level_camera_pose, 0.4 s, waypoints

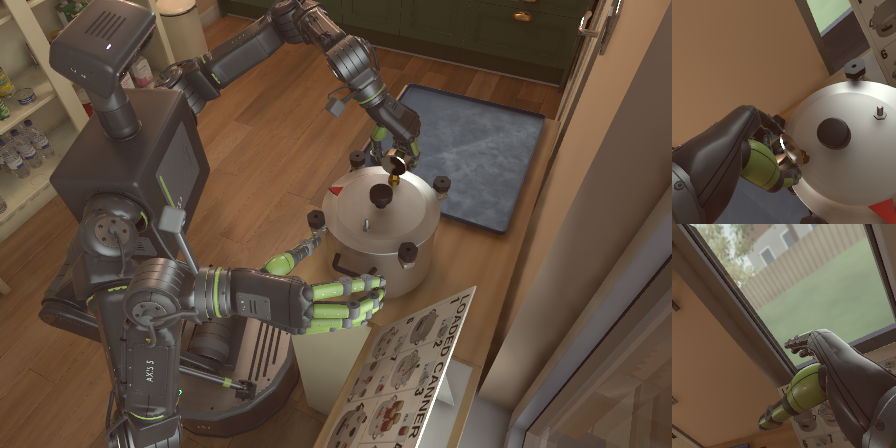R -13 487 346, 76 25 61, 65 -20 -73, 96, tips 15 -12 123, 21 106 124, 4 106 125, -13 107 122, -28 104 102. L 90 663 717, 0 100 1, -91 -1 42, 30, tips 16 -16 124, 15 -78 125, 7 -44 64, -10 -41 57, -21 -40 52. Base. Camera 898, -3 77 64, 100 4 0
R497622337576525561565480427096t500500500i500500500m500500500r500500500l500500500 L523666429500600501409499542030t500500500i500500500m500500500r500500500l500500500 B500500500

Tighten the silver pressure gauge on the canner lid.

R497622336 L523666429499600501470499595016t499482497i502518497m500499498r499499499l500499499
